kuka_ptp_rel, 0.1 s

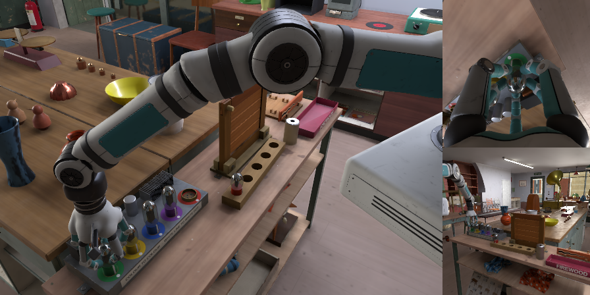R joints -56 74 53 0 53 36, 454 580 104, 0 0 -100, 94 33 0, 35, tips 0 -25 145, 24 -8 146, 16 21 146, -15 20 145, -24 -7 147. Torso joints 802. Base. Camera -105 638 746, 68 -45 -58, -55 -83 0

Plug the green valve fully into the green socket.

PTP_REL {A1 -0.06, A2 -0.08, A3 -0.02, A4 0.00, A5 0.09, A6 0.06}
GRIP(45.4)
SET_thumb({thumb_x 0.0, thumb_y -2.3, thumb_z -0.3})
SET_index({index_x 2.2, index_y -0.8, index_z -0.1})
SET_middle({middle_x 1.2, middle_y 1.2, middle_z -0.1})
SET_ring({ring_x -1.1, ring_y 1.3, ring_z -0.2})
SET_little({little_x -3.2, little_y -2.1, little_z -0.4})
